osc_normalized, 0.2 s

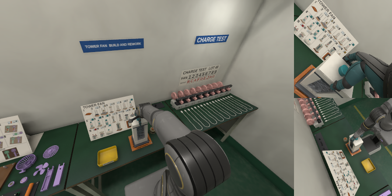R 453 22 257, 0 0 -100, 100 -2 0, 67, tips 12 0 105, 20 80 105, 5 80 105. Base. Camera 20 128 776, 75 -29 -60, -36 -93 0

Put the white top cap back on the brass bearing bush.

[0.002, 0.000, 0.020, 0.000, 0.000, 0.000, -0.29, 0.000, 0.000, 0.000, 0.000, 0.000, 0.000, 0.000, 0.000, 0.000, 0.000, 0.000, 0.000]
